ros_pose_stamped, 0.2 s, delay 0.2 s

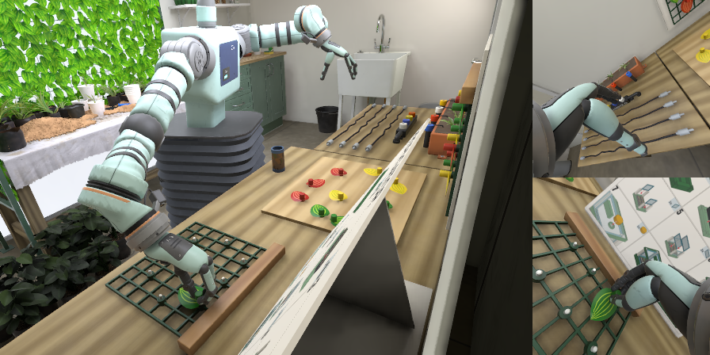R 284 -781 32, 0 0 -100, 99 -14 0, 4, tips 13 31 104, 20 47 105, 5 48 105. L 468 -3 224, 0 0 -100, -100 0 0, 81, tips 13 10 103, 18 -89 104, 3 -90 105. Camera 500 -1109 412, -24 86 -45, 97 23 -7
right_pose: {position: {x: 0.2836, y: -0.7813, z: 0.0317}, orientation: {x: 0.756, y: 0.655, z: -0.001, w: 0.001}}
right_gripper: {position: 0.0042}
right_thumb: {thumb_x: 0.0132, thumb_y: 0.0305, thumb_z: 0.1042}
right_index: {index_x: 0.0204, index_y: 0.0466, index_z: 0.1051}
right_middle: {middle_x: 0.0045, middle_y: 0.0481, middle_z: 0.1047}
left_pose: {position: {x: 0.4676, y: -0.0032, z: 0.2238}, orientation: {x: 0.707, y: -0.707, z: -0.002, w: 0.000}}
left_gripper: {position: 0.0806}
left_thumb: {thumb_x: 0.0127, thumb_y: 0.0103, thumb_z: 0.1033}
left_index: {index_x: 0.0178, index_y: -0.0890, index_z: 0.1043}
left_middle: {middle_x: 0.0034, middle_y: -0.0895, middle_z: 0.1052}

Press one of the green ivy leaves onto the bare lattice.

right_pose: {position: {x: 0.2832, y: -0.7809, z: 0.0284}, orientation: {x: 0.756, y: 0.655, z: -0.001, w: 0.002}}
right_gripper: {position: 0.0000}
right_thumb: {thumb_x: 0.0135, thumb_y: 0.0408, thumb_z: 0.1010}
right_index: {index_x: 0.0191, index_y: 0.0412, index_z: 0.1032}
right_middle: {middle_x: 0.0044, middle_y: 0.0426, middle_z: 0.1019}
left_pose: {position: {x: 0.4676, y: -0.0032, z: 0.2238}, orientation: {x: 0.707, y: -0.707, z: -0.001, w: 0.000}}
